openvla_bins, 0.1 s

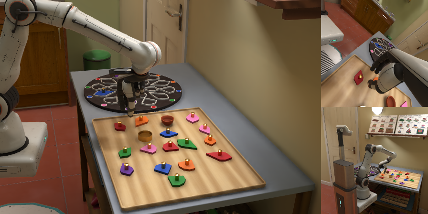R -124 7 1621, -2 90 44, -37 -42 83, 34, tips 21 39 176, 34 93 178, 9 94 178, -14 57 94, -31 55 84. Base. Camera 789, 2 -90 -43

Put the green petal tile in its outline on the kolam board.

128 137 109 128 143 136 63 128 128 128 128 128 128 128 128 128 128 128 128 128 128 128 128 128 128
